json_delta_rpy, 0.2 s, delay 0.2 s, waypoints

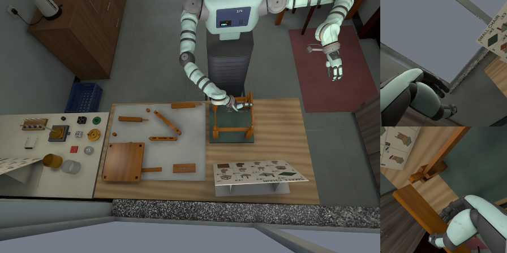R 589 86 1012, 0 100 0, 0 0 -100, 31, tips 13 16 104, 17 59 105, 3 59 105. L 517 443 1164, 37 24 -89, -89 -16 -42, 25, tips 13 -21 104, 18 -59 106, 3 -58 106. Base. Camera 1098 -117 2007, -37 -12 -92, -3 99 -12

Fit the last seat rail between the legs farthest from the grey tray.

{"right": {"position": {"x": 0.7, "y": -0.5, "z": -4.4}, "rotation": {"roll": -0.1, "pitch": -0.2, "yaw": 0.0}, "grip": 0.20, "thumb": {"thumb_x": 0.7, "thumb_y": 13.1, "thumb_z": -2.4}, "index": {"index_x": 0.4, "index_y": -8.3, "index_z": -1.7}, "middle": {"middle_x": 0.2, "middle_y": -5.5, "middle_z": -1.7}}, "left": {"position": {"x": -0.4, "y": -1.0, "z": -0.3}, "rotation": {"roll": -0.6, "pitch": 0.2, "yaw": 0.2}, "thumb": {"thumb_x": 0.0, "thumb_y": 0.7, "thumb_z": 0.0}, "index": {"index_x": 0.0, "index_y": -0.3, "index_z": 0.2}}, "base": {"forward": -0.2, "left": 0.6, "turn_left": 0.0}}
